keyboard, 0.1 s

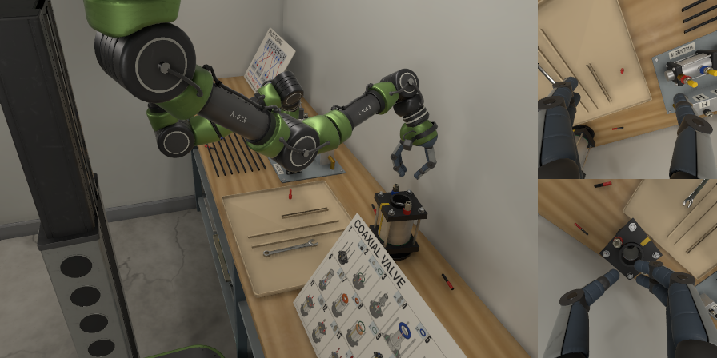R 380 644 1016, 0 100 1, -86 -1 50, 21, tips 0 -20 145, 12 18 146, -12 19 147. L 70 717 1285, 0 100 0, 20 0 98, 126, tips 0 75 145, 12 -74 147, -12 -74 147. Base. Camera 1780, 0 55 83, 100 -1 0

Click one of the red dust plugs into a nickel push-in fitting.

B 0 -2 -0.6
